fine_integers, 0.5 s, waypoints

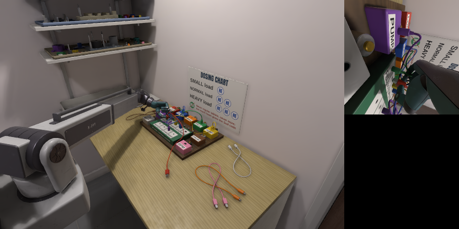R 738 184 86, -20 -85 -49, 97 -24 0, 0, tips 18 37 104, 19 59 103, 7 32 69, -8 29 63, -18 31 56. Base. Camera 45 -591 693, 60 63 -49, 72 -70 -3
73752,18401,8592,17928,14097,-10441,0,1783,3723,10419,1880,5938,10339,702,3230,6935,-801,2869,6316,-1769,3092,5618,0,0,0

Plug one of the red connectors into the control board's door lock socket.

73804,18403,8360,17924,14136,-10429,0,2115,6105,8622,2426,3718,8643,702,3135,6744,-780,2849,6152,-1637,3093,5411,-5,-12,0
